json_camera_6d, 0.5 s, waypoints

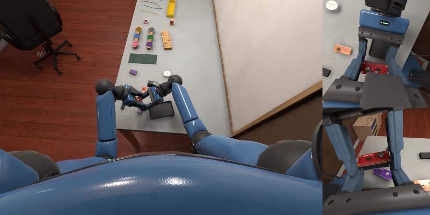R -106 -22 801, -79 47 40, -30 -86 42, 64. L -105 -39 766, 58 19 79, 30 85 -43, 64. Camera 1585, 0 -43 -90
{"right": {"position": [-0.106, -0.022, 0.801], "rotation": [-0.543, -0.214, -0.812, -0.297, -0.855, 0.424], "gripper": 0.064}, "left": {"position": [-0.105, -0.039, 0.766], "rotation": [0.757, -0.485, -0.437, 0.299, 0.853, -0.428], "gripper": 0.064}}

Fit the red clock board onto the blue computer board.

{"right": {"position": [-0.107, -0.021, 0.801], "rotation": [-0.546, -0.216, -0.809, -0.297, -0.854, 0.428], "gripper": 0.050}, "left": {"position": [-0.104, -0.033, 0.779], "rotation": [0.772, -0.484, -0.411, 0.300, 0.848, -0.436], "gripper": 0.050}}
